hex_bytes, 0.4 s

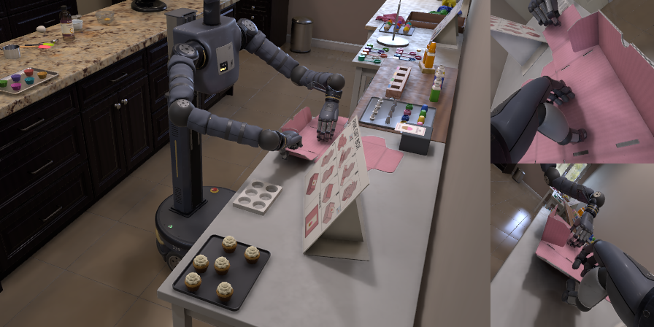R 196 917 1610, 31 90 32, 47 -43 77, 10, tips 17 28 105, 18 63 106, 6 44 66, -10 40 58, -21 40 53. L 348 947 1821, 1 100 -1, 34 1 94, 62, tips 14 -8 124, 21 -85 125, 4 -86 125, -12 -86 122, -28 -88 109. Base. Camera 964, 1 52 86, 100 -3 0

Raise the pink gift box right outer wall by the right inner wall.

7FC8BF7668D17A07ECFF58078507F980D7B47F280080D7EE8018067F17FD8087EF80080080080080080057E800800800800800800800800800800800800800800800800800800
